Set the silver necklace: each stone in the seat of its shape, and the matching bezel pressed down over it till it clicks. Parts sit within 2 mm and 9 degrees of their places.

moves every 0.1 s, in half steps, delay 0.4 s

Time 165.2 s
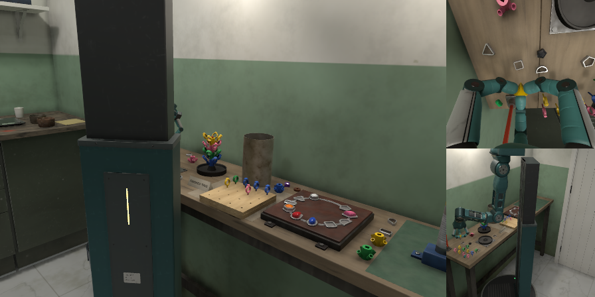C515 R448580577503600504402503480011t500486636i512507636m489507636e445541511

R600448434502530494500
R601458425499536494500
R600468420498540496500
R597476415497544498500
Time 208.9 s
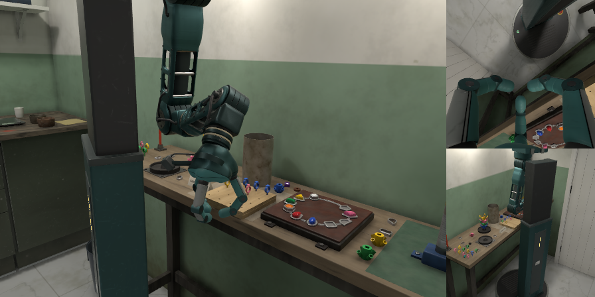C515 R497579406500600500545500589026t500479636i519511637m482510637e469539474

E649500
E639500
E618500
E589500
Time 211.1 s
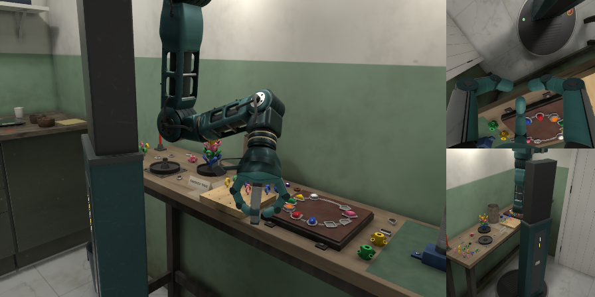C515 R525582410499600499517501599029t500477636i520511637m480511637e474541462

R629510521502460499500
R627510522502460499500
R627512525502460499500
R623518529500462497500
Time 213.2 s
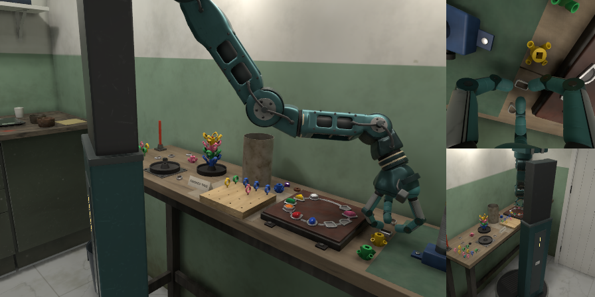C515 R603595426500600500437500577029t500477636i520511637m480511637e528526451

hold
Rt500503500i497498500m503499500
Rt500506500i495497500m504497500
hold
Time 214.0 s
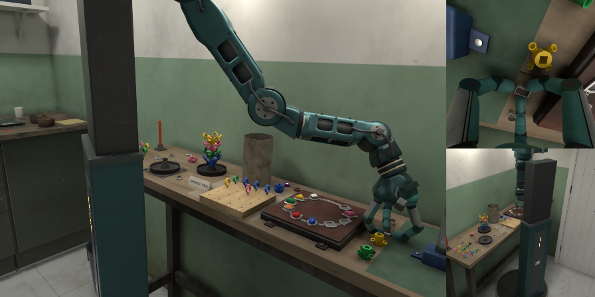C515 R603599426500600500437500577022t500481636i517510637m483510637e529525450

Rt500501499i495497497m504497497
Rt500501498i493496496m507496496
Ri494497497m506496497
Rt500500499i495497497m506497497
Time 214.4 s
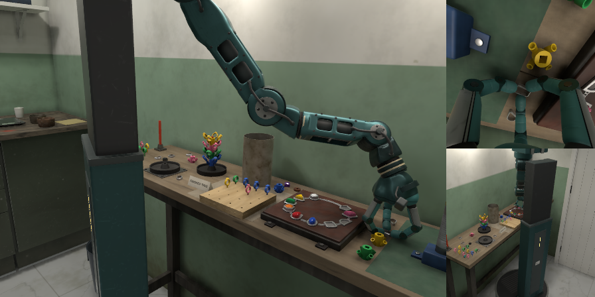C515 R603599426500600500437500577018t500485637i516509637m483510637e529525450

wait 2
R498490501i496497498m505497498
R498478501
R495460504500498500500
R484446509500496500500
R456450522500492500500
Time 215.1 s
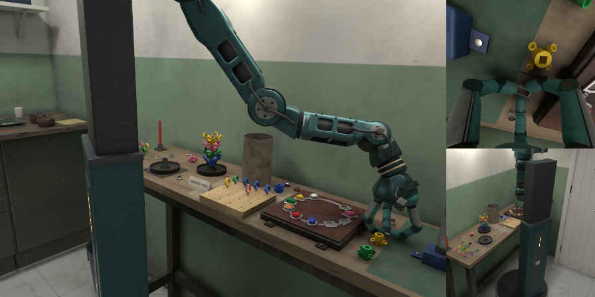C515 R603599426500600500437500577018t500485635i516509637m484509637e529525450

R429466537500488500500
R407482548500486500500i495497497m505497497
R392492556498486501500
R388498560500486503500t500501500i494497496m506497496
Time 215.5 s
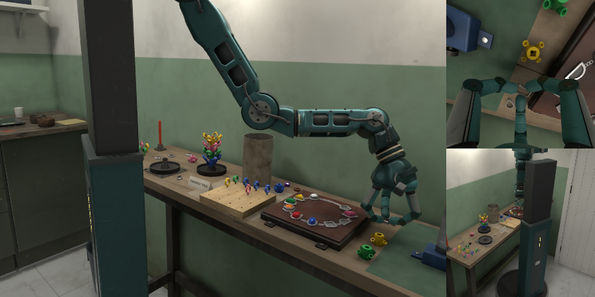C515 R601589428500600500435500576018t500485635i516509638m484509638e525528451

R388502557501486502500
R390504556501486502500i493496496m506496496
R395504553501488502500t500501499
R417506542501490502500
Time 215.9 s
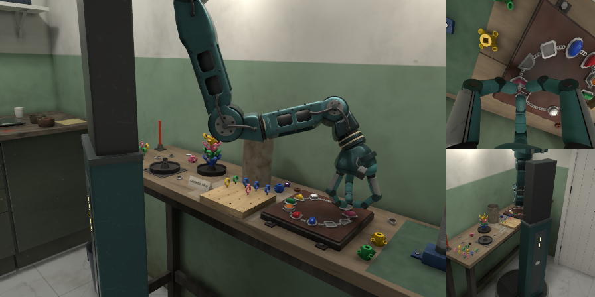C515 R580586439501600499427501569018t500485635i516509638m484509638e505537456

R442508531501492502500
R469508516i494497496
R488506508m505497497
R497502503
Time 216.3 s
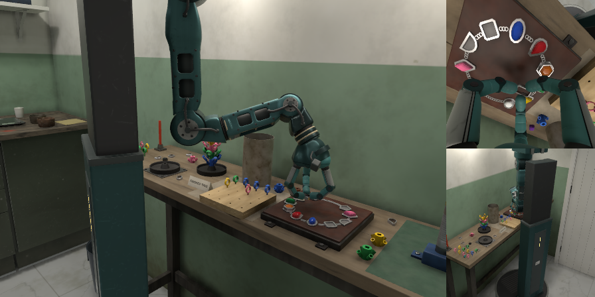C515 R557586450501600499421501561018t500485635i516509638m484509638e480541458

hold
hold
hold
hold
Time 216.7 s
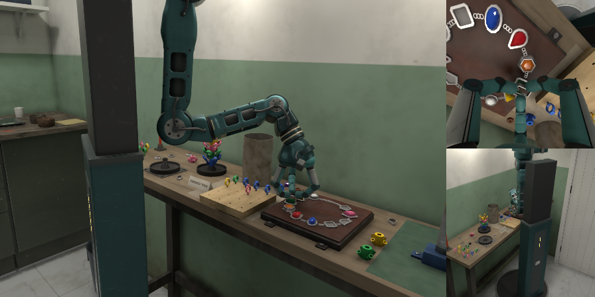C515 R551587454500600500420500559018t500485635i516509638m484509638e471541457

R501508502
R501516502
R501516502
R500514500
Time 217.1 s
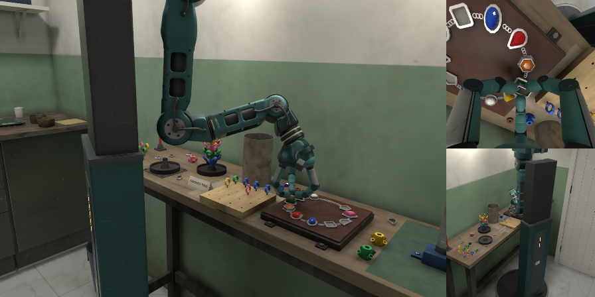C515 R550587454500600500420500559018t500485635i516509638m484509638e472541457

R500512500
R500510500t500501500i496498497m504498498
Rt500501500i499499499m501499499
Rt500499500i501500500m499500500
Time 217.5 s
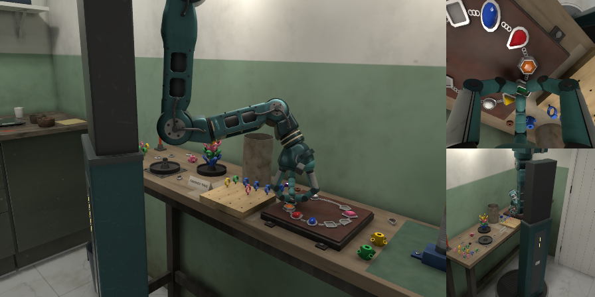C515 R551590454500600500420500559018t500485635i516509638m484509638e471541457

Rt500498500i501501500m499501500
Rt500497500i502501500m498501500
Rt500497500i503502500m497502500
Rt500497500
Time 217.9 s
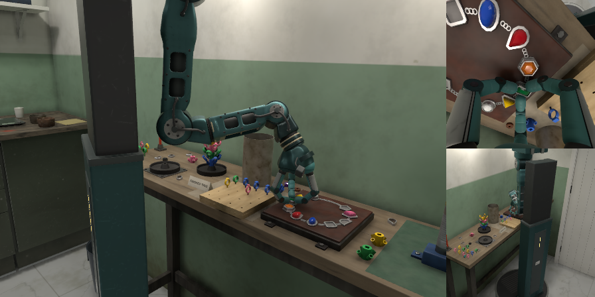C515 R551592454500600500420500559018t500485635i516509637m484509637e471541457

Rt500497501
Ri500500499m500500499
Rt500498501
R500500500
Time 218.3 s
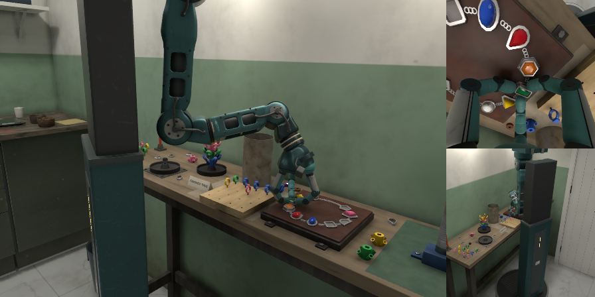C515 R551592454500600500420500559024t500482635i518511637m482511637e471541457

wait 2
R500490500
R500482500t500503500i497499500m502499500
R498486501t500505500i496497500m504497500
R494496502
Rt500504500i496498500m504497500
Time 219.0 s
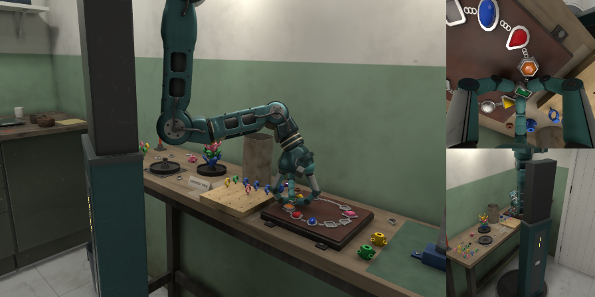C515 R551592454500600500420500559026t500479636i519511637m481511636e471541457

Rt500500499i498499499m502499499
Rt500500499i498499499m502499499
Rt500499500
Rt500501500i498499499m502499499
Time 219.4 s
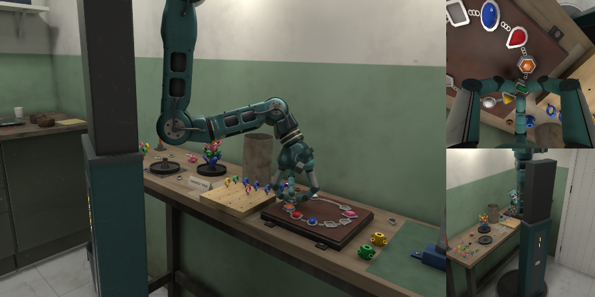C515 R550589454500600500420500559019t500483636i515509637m484509637e471541457

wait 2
Ri500500501m500500501
R500504500i499500500m501500500
R500512500
R500518500
R500520500t500501501i501501501m499500501
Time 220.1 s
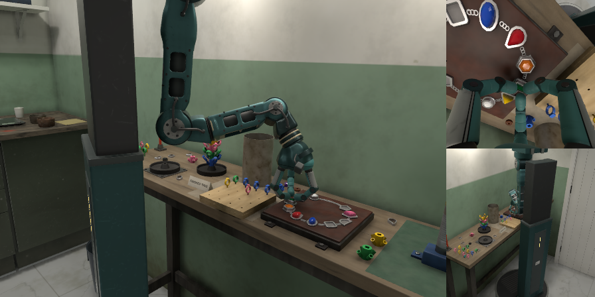C515 R550589454500600500420500559012t500485636i512507635m488507635e471541457

R500524500t500499501
R498528501t500500501i500500501m500500501
hold
hold
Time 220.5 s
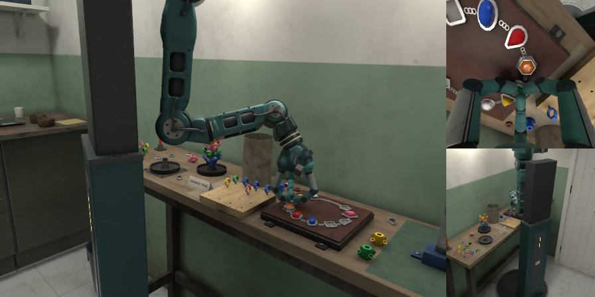C515 R550591454500600500420500559011t500485635i511507635m488507635e471540457

hold
R497524500
hold
hold
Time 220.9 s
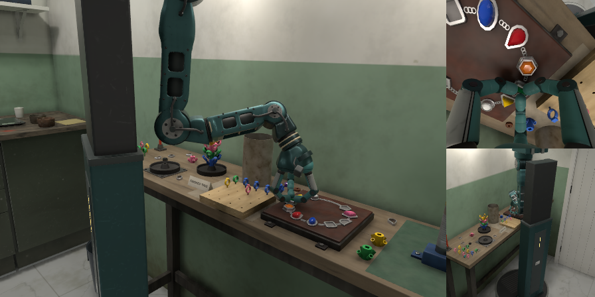C515 R550591454501600500419501559011t500485633i512507633m488507633e471540457

hold
hold
hold
hold
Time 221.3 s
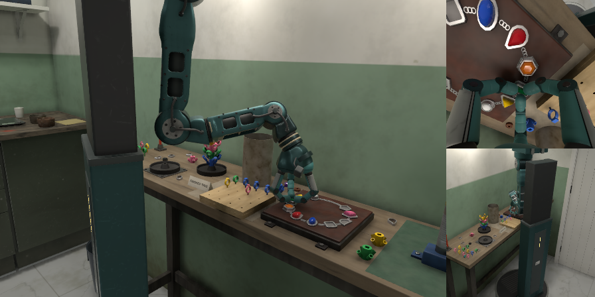C515 R550592454501600500419501559012t500486633i512507633m487507633e471540457

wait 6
R497506500
R498488501t500498503i500500503m500500503
R500476500t500496502i503502502m497502502
R504466499500498500500t500496501i504502501
R520466496t500493501i507504501m493504501
R543472492
R575490486500498500500
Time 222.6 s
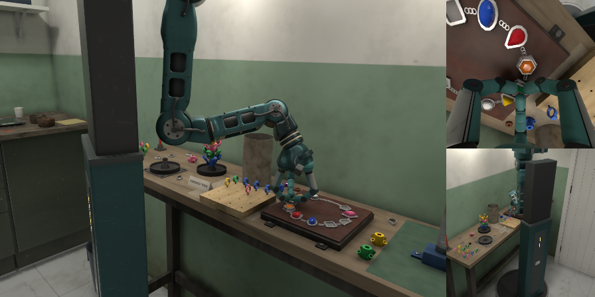C515 R550590454500600500420500559013t500485636i512507636m487507636e471541457

R605506481t500499500
R619514479501498502500
R622512476
R622506476499498498500
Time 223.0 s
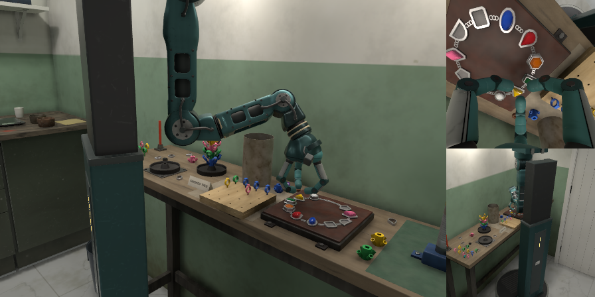C515 R557583453500600500419500559027t500478637i519511637m481511637e477541458

R621504478
R618512478499498498500
R612524477
R591526483500498497500
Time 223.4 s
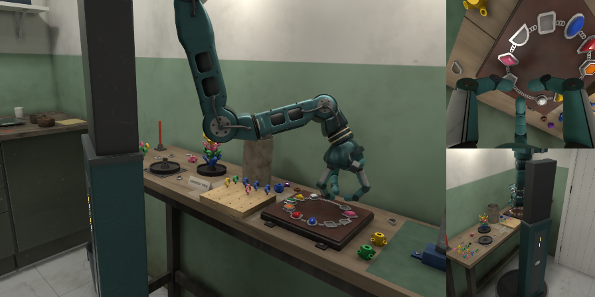C515 R583586448499600501418498557029t500477637i519511637m480511637e500539458

R563520488
R533512493499500496500
R513506500
hold
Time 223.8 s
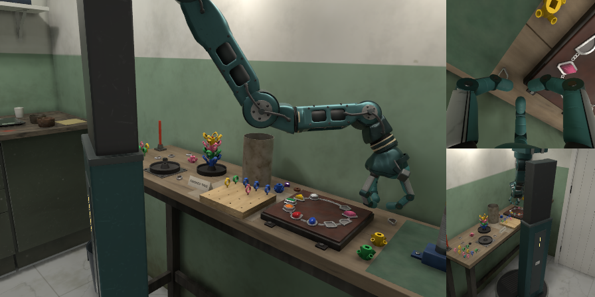C515 R608589443498600500417498556029t500477637i519511637m480511637e525528456

R500500500
hold
hold
hold
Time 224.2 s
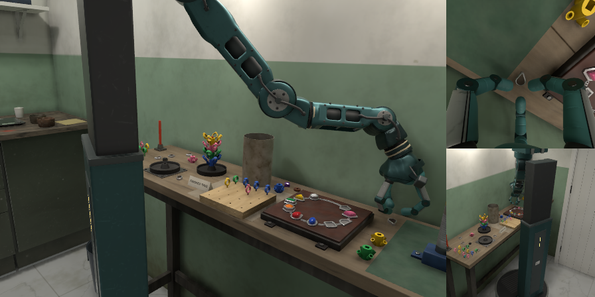C515 R614592442500600500417500556029t500477637i519511637m480511637e535521455

hold
R498514501500498500500
R498526501500494500500
R500530500
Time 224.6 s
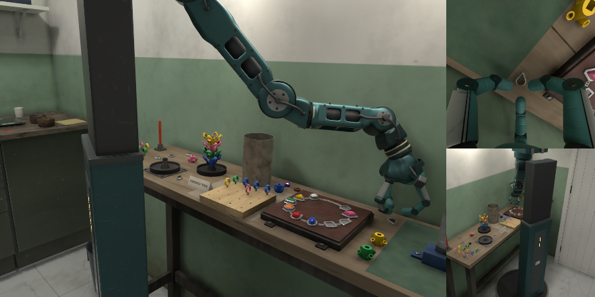C515 R614592442500600500417500556029t500477637i519511637m480511637e535521455

R502528499
R500520500
R500512500
hold
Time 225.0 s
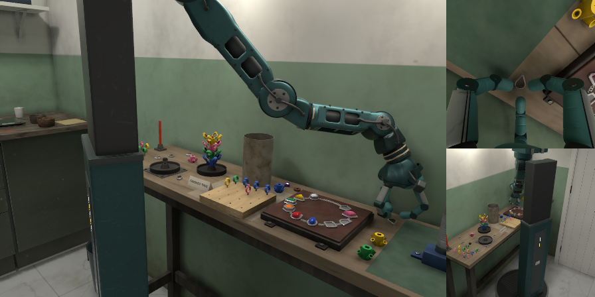C515 R614595442500600500416500554029t500477637i519511637m480511637e535521455

hold
hold
Rt500506500i495497500m505497500
hold
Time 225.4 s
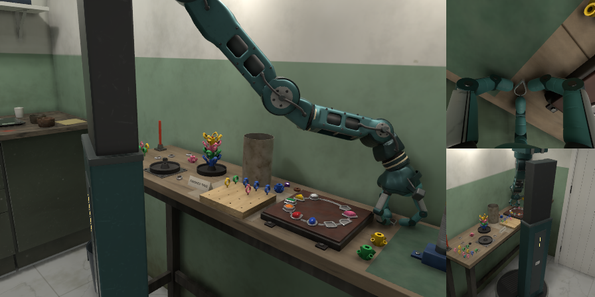C515 R614599442500600500416500554029t500477637i519511637m480511637e537520455

Rt500505500
Rt500504500i495497500m505497500
Rt500500499i498499498m502499498
Rt500501497i495497496m505497496
Rt500502497
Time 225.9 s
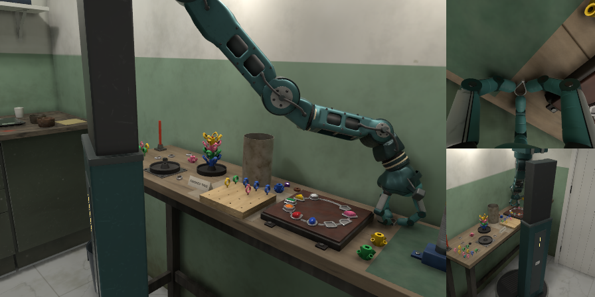C515 R614599442500600500416500554020t500482637i516509637m484509637e537520455

Rm504498497
hold
Rt500502499
hold
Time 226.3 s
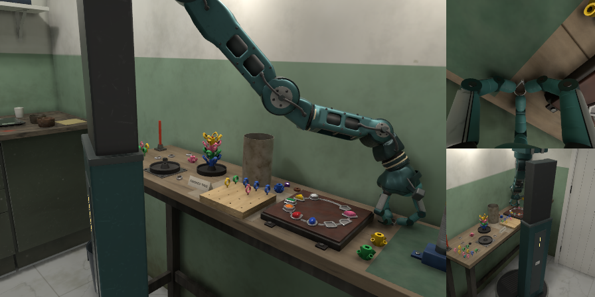C515 R614599442500600500416500554018t500482636i515509637m485509636e537520455

R500494500
R500482500
R497470497500512500500
R492460494502530499500
R481462484505554496500
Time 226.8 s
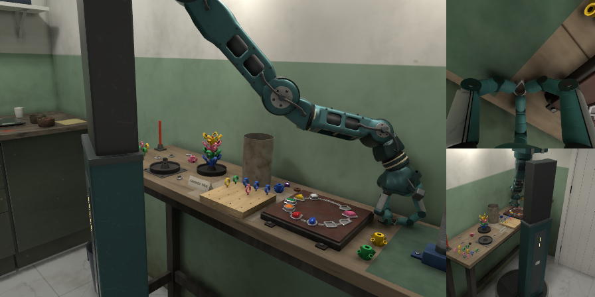C515 R614599442500600500416500554018t500482636i515509637m485509636e537520455

R468472472508576493500
R464482468509588495500
R467488473510592497500
R477490483509594498500
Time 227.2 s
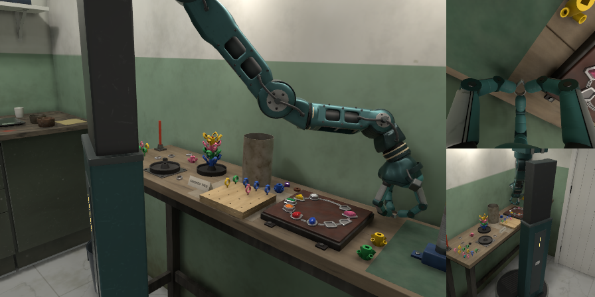C515 R613592441502600501425500566018t500482636i515509637m485509636e535522455

R488492492508594501500
R496494501508594501500
R498494507507594499500
R498494510507594499500
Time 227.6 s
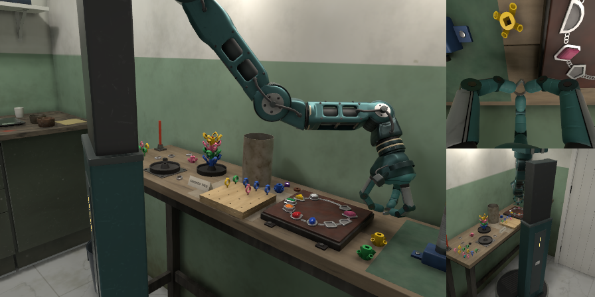C515 R606588435508600505482496598018t500482636i515509637m485509636e532523454

R498494510509594498500
R495494510510594497500
R494496508510594494500
R495498510510592494500i496496497m503497498
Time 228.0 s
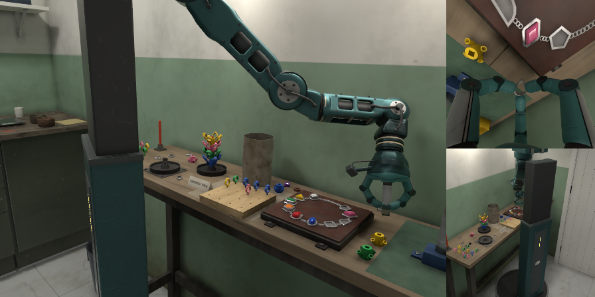C515 R605587436512599504551490585018t500482636i515509637m485509636e541516454

R497500508513592497500i496496497m503497498
R498502510514594498500i496496497m503497498
R495504510514594498500i496496497m503497498
R491506511514592501500i496496497m503497498
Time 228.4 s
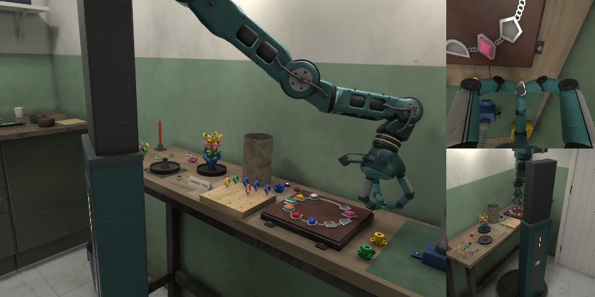C515 R604586438518598500594483531018t500482636i515509637m485509636e547509451

R484502509515592503500i496496497m503497498
R471498509514594504500i496496497m503497498
R454494508514594507500i496496497m503497498
R434494509513592510500i496496497m503497498
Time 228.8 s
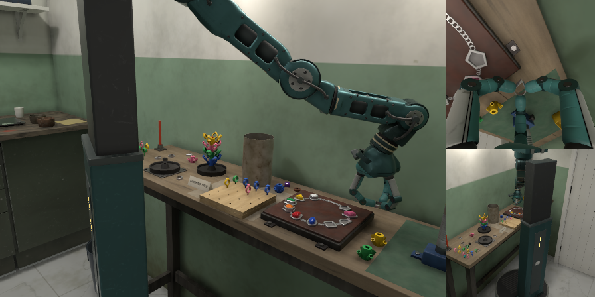C515 R603587440518598497590482461018t500482636i515509637m485509636e546509447

R412496508513592512500i496496496m503497498
R393500508510588512500i496496496m503497498
R386506509508578512500i496496496m503497498
R400510507505562509500i496496497m503497498
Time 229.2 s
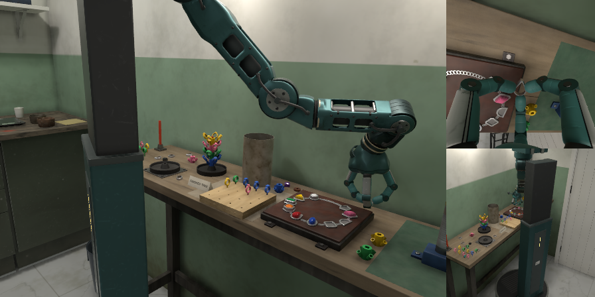C515 R595586442511599496543492410018t500482636i515509637m485509636e535520445

R430510505501542504500i496496497m503497498
R463506503500522503500i496496497m503497498
R487504500500508500500i496496497m503497498
R500502500500502500500i496496497m503497498
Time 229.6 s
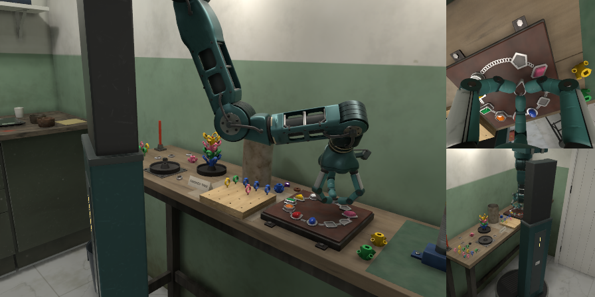C515 R572587444501600500483500401018t500482636i515509636m485509636e510535448

Ri496496497m503497498
Ri496496496m503497498
R500504500i496496496m503497498
R500514500i496496497m503497498
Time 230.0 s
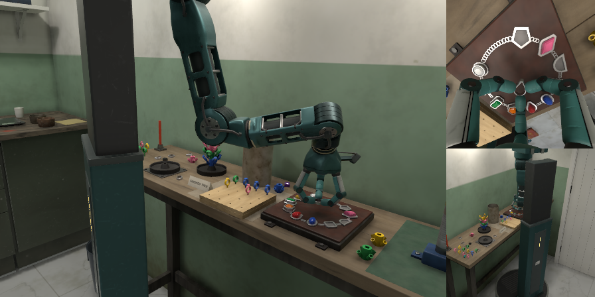C515 R565588444501600500468500405018t500482636i515509636m485509636e498539451

R500520500i496496497m503497498
R499522498i496496497m503497498
R499518498i496496497m502497498
R500512500i496496497m502497498
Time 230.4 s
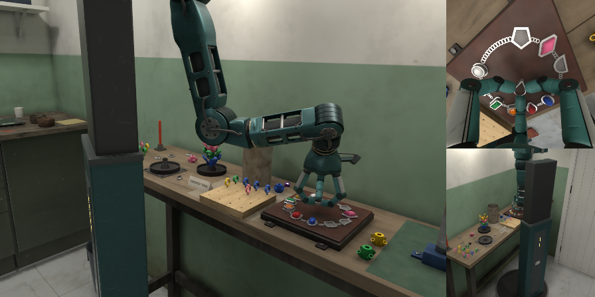C515 R565588444500600500468500405018t500482636i515509636m485509636e498539451

R500506500t500501500i498498498m501498499
Rt500499500i499500500m501500500
Ri501501500m499500500
Rt500498500i502501500m498501500
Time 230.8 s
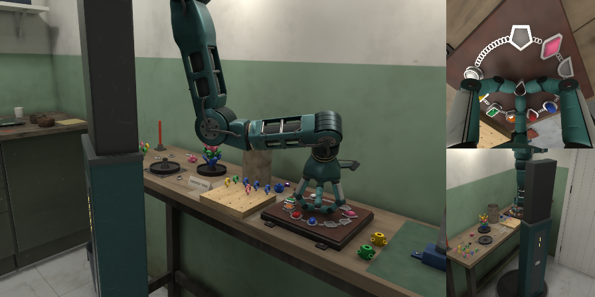C515 R565593444500600500468500405018t500482636i515509636m485509636e498539451

Rt500498500i503502500m497502500
Rt500496500i504502500m496502500
Rt500497500
hold
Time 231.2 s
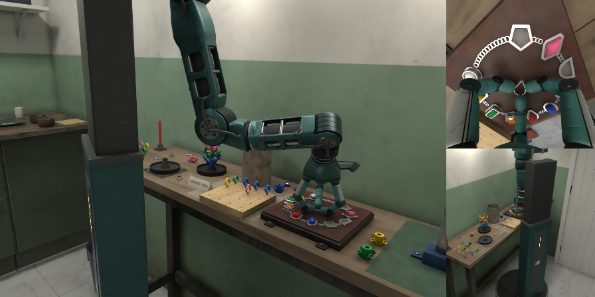C515 R565593444500600500468500405020t500481636i515509636m485509636e498539451

hold
hold
hold
hold
R500488500
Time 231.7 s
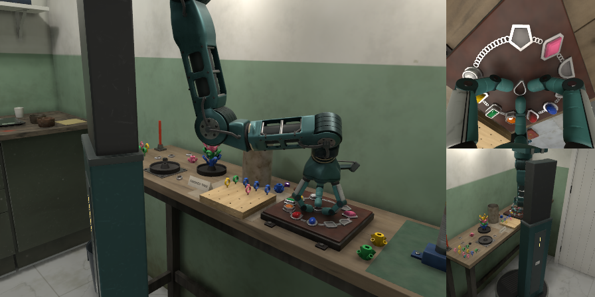C515 R565593444500600500468500405028t500477636i519511636m481511636e498539451

R500474500500502500500t500498500i502501500m498501500
R500470500500510500500
R501472502500522500500i502501500m498501500
R501480502500544500500
R503488500500564500500
R503496500500574500500
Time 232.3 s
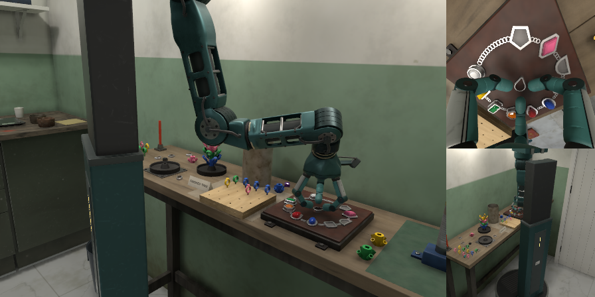C515 R565590444500600500467500406030t500476636i520512636m480512636e498539451

R504498502500580500500
R503500503500580500500
R504500502499574498500
R504500502499560498500
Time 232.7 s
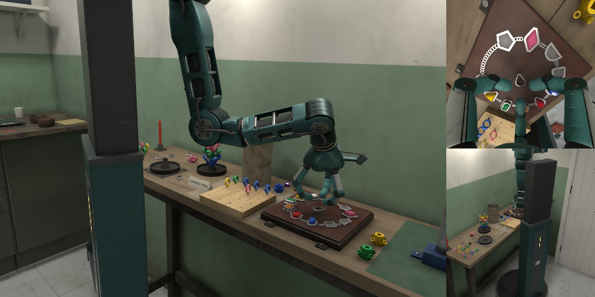C515 R566586444500600500435500424033t500475636i522512636m479512637e494540453

R501500502500544500500
R500500500500524500500
R500500500500510500500
hold
